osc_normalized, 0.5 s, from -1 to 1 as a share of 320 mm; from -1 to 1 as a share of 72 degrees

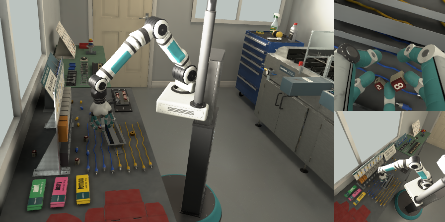R 395 404 90, -1 -17 -99, 8 98 -17, 48, tips 0 -32 146, 30 -10 146, 19 26 147, -19 26 146, -30 -10 146. Base. Camera -221 1751 883, 19 -89 -42, -97 -24 8

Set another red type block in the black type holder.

[0.072, -0.435, 0.000, 0.001, 0.006, -0.693, 0.41, 0.000, 0.000, 0.000, 0.000, 0.000, 0.000, -0.004, -0.003, 0.002, 0.000, 0.000, 0.000, 0.000, 0.000, 0.000, 0.000, 0.000, 0.000]
